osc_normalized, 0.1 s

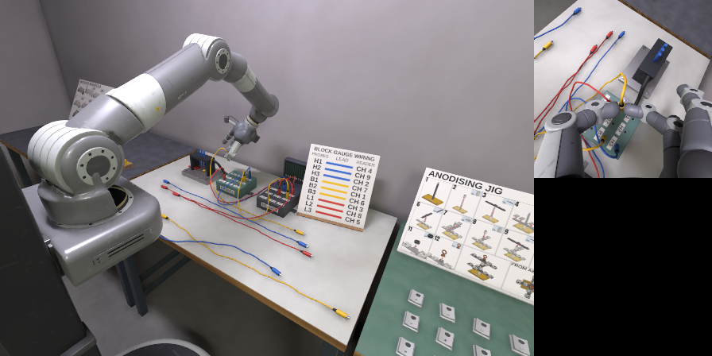R 681 243 162, -28 50 -82, 81 58 8, 5, tips 0 -17 159, 30 97 175, 0 11 161, -30 96 176. Camera -100 -551 667, 70 52 -49, 61 -79 4

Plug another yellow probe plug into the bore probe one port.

[0.010, -0.004, -0.032, 0.013, 0.006, 0.016, 1.00, 0.000, 0.000, 0.000, 0.000, -0.007, 0.004, 0.000, 0.000, 0.000, 0.000, 0.000, 0.000]
